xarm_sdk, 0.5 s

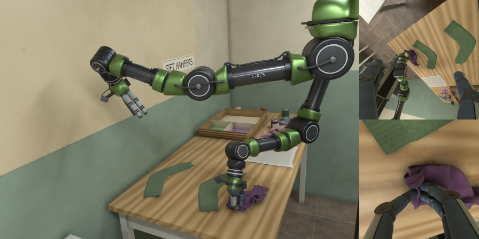R 375 192 803, 1 -24 -97, 3 -97 24, 1, tips 0 -10 147, 12 7 147, -12 8 148. L 717 334 1217, -42 -22 -88, 76 -61 -21, 126, tips 0 75 145, 12 -74 146, -12 -74 146. Base. Camera 38 1169 1500, 49 -82 -29, -87 -48 -8
right.set_servo_cartesian([374.7, 192.2, 803.2, 166.3, -0.1, 1.6])
right.set_gripper_position(5)
right.move_thumb(0.0, -10.3, 146.5)
right.move_index(11.5, 7.4, 147.4)
right.move_middle(-11.5, 7.6, 148.2)
left.set_servo_cartesian([717.0, 333.8, 1216.5, -166.7, 25.3, 56.9])
left.set_gripper_position(850)
left.move_thumb(0.0, 75.4, 145.1)
left.move_index(11.5, -74.4, 146.4)
left.move_middle(-11.5, -73.7, 146.3)
base.move(0.0, 0.0, 0.0)

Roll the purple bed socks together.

right.set_servo_cartesian([373.9, 187.7, 813.6, 169.9, 0.3, 1.2])
right.set_gripper_position(0)
right.move_thumb(0.0, 16.1, 131.3)
right.move_index(11.5, -14.7, 136.4)
right.move_middle(-11.5, -13.8, 136.4)
left.set_servo_cartesian([717.2, 334.0, 1216.4, -166.7, 25.3, 56.9])
left.move_thumb(0.0, 75.0, 145.1)
left.move_index(11.5, -74.3, 146.5)
base.move(0.0, -0.1, 0.0)
